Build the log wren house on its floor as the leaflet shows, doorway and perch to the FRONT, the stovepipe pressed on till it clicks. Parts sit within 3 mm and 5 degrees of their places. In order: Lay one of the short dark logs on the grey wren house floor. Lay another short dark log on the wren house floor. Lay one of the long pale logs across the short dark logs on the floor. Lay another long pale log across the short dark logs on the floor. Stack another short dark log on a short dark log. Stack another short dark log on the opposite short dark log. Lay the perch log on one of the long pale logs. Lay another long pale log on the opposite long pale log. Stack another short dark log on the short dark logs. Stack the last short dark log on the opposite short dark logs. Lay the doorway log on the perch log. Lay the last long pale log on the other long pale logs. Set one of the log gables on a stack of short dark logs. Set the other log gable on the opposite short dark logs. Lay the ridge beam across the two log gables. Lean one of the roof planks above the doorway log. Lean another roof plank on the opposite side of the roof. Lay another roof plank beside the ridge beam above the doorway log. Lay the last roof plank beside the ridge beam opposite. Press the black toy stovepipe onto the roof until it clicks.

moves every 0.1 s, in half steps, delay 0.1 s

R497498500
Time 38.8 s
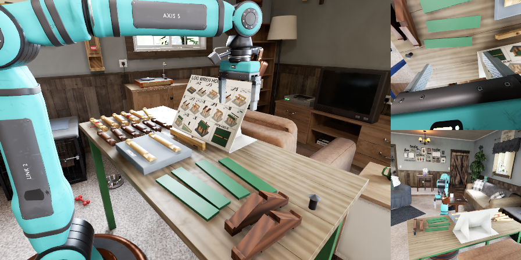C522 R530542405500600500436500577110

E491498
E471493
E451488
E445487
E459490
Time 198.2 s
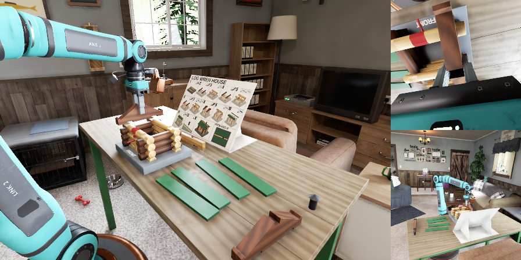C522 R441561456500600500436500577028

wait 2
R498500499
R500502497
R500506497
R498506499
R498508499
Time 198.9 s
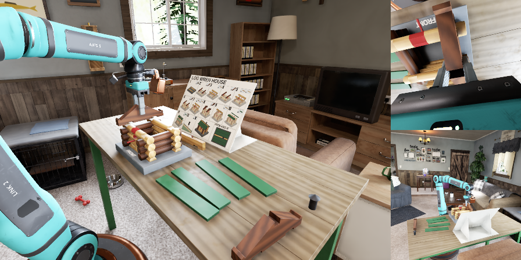C522 R441562456500600500436500577028

R498508499
R498508499
R498508499
R498508499
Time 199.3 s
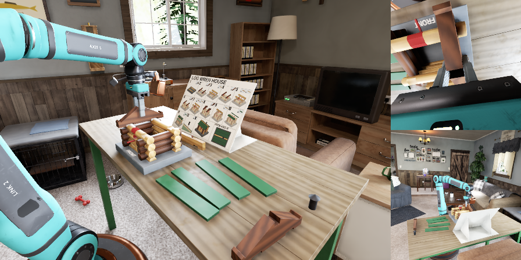C522 R441564456500600500436500577028

R500508497
R500508497
R498510499
R498508499
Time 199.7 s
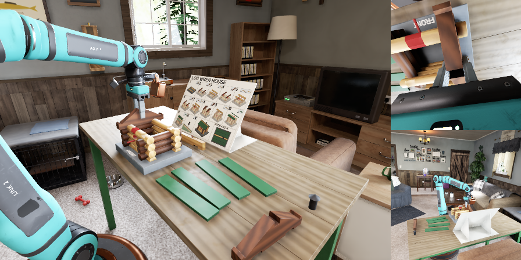C522 R441566456500600500436500577028

R498498499
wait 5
R498498499500500500515
R498498499500500500514
hold
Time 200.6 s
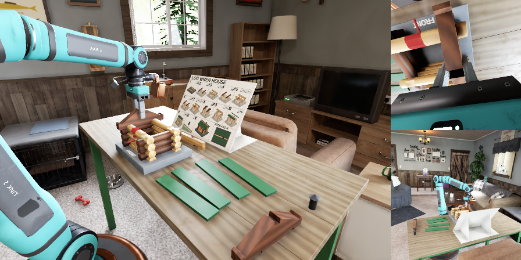C522 R441566456500600500436500577038

hold
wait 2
R498480499
R500458497
R507434488
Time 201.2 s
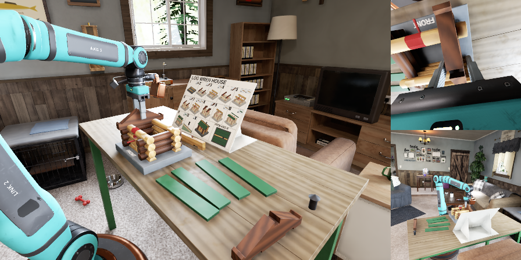C522 R441565456500600500436500577042

R519422474500502500500
R540436445
R561460420500502500504
R575484401500502500500
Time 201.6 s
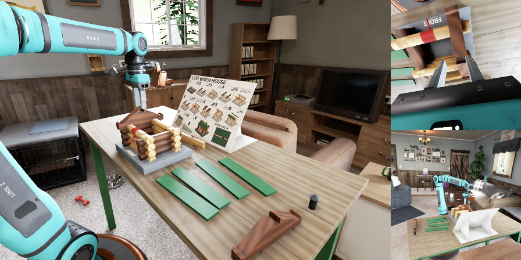C522 R446553450500600500437500578042

R582496396500504500500
R583504394
R582510397
R580512395497502498500
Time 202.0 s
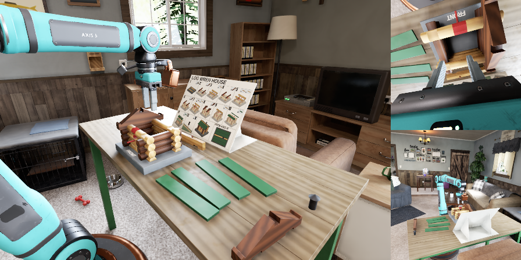C522 R461552432499600501438499579046

R581514396497504498500
R581514396
R582516396
R581518396500502497500
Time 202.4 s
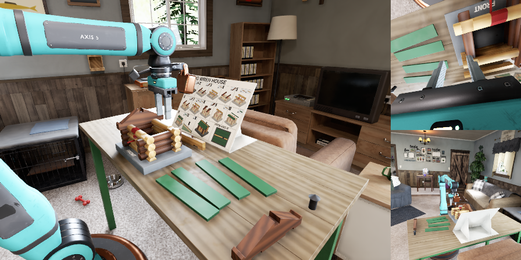C522 R475555414499600501440499580046

R582520394500504497500
R581522396
R580522395
R581524396497502498500
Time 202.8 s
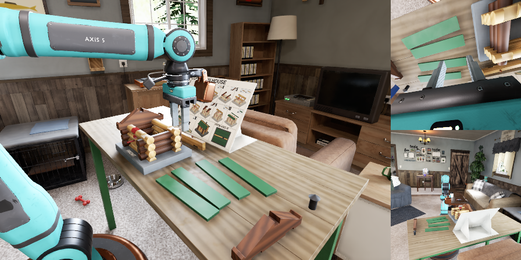C522 R490558395500600501441499581046

R581524396
R581526395497504500500
R582526396
R580528397498504499500
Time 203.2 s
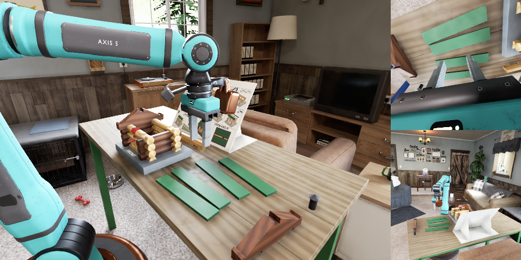C522 R505563377499600501443499582046

R581528398
R578530398
R580532397498502499500
R579534399
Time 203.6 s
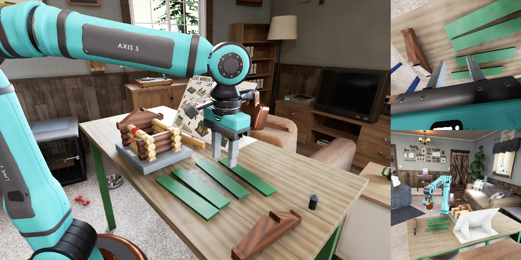C522 R519568359500600501444499583046

R577536400497504501500
R573536409
R562538421
R544534443
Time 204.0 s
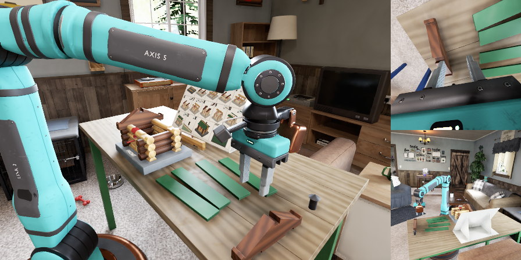C522 R533574341499600501446499584046

R526532464
R511522483
R504512493499502497500
hold
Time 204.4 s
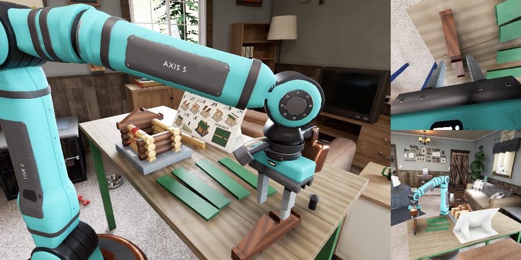C522 R538580335499600500446499584046

R497500501
hold
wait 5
R496498502
hold
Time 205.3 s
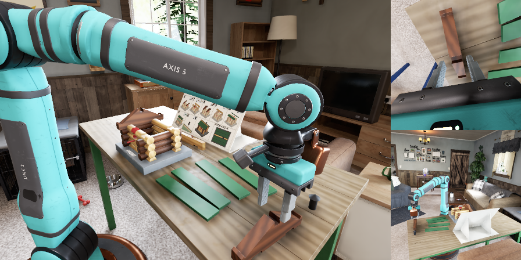C522 R538580335500600500446500584046

hold
hold
R498510499
R500526500498498499500
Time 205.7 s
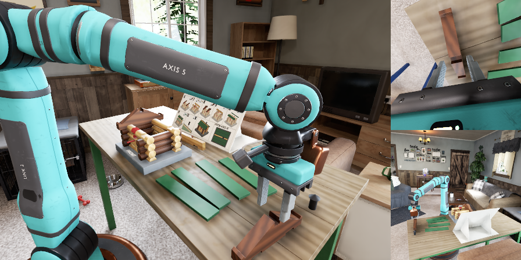C522 R538581335500600500446500584046

R500546500
R499556502
R497554501500500500500
R497540501
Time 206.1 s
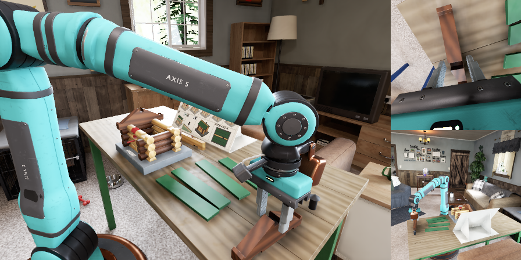C522 R538590335500600500446500584046

R497522501
R497508501
hold
hold
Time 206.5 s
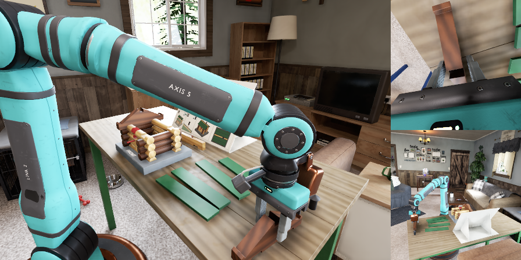C522 R538594335500600500446500584046

R497498501500500500477
hold
hold
hold
hold
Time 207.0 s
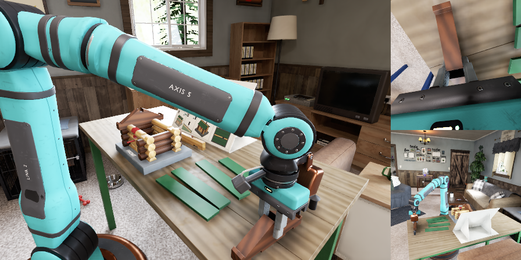C522 R538594335500600500446500584028

R498496499500500500494
hold
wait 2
R497480501
R495460504
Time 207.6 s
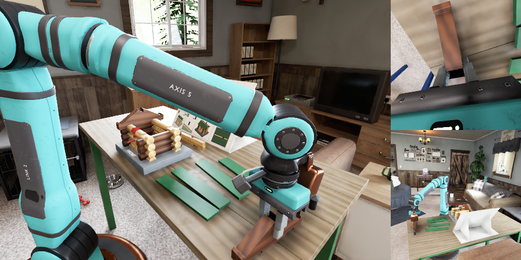C522 R538594335500600500446500584028

R483440520
R465434539500498500500
R447436563
R434444579500498500500
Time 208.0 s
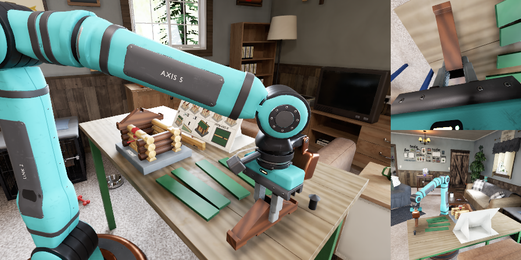C522 R534583341500600499445500584028

R426454590500496500500
R424458593
R423460593502496501500
R422462592
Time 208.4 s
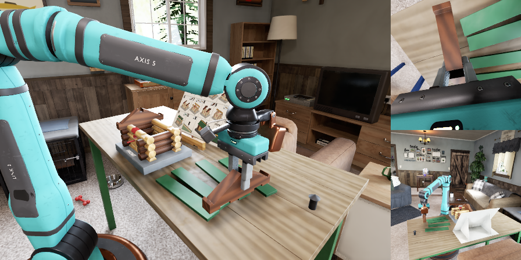C522 R520575358500600499443501582028

R421464594502496501500
R422466594
R421468596503496500500
R423468595
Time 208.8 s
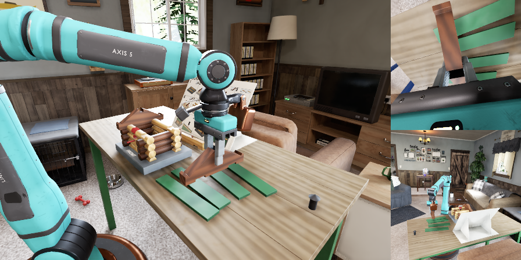C522 R508570373500600499442501581028

R422468594502496501500
R423470595
R422474596502496501500
R421474596
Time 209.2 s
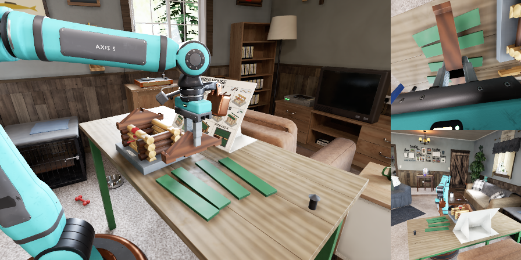C522 R493564392500600499440501580028

R421474596503496500500
R422476596
R421478596502496501500
R422482597
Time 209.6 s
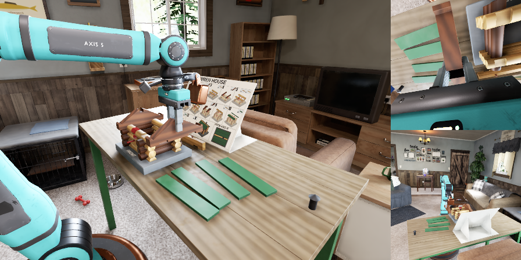C522 R479560409501600499438501579028

R428486588502496501500
R435492579
R450500560
R465508543
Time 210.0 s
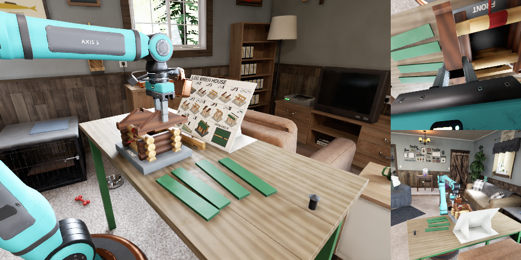C522 R468558423501600499437501578028

R480514525
R491514511
R496508502
R498502499
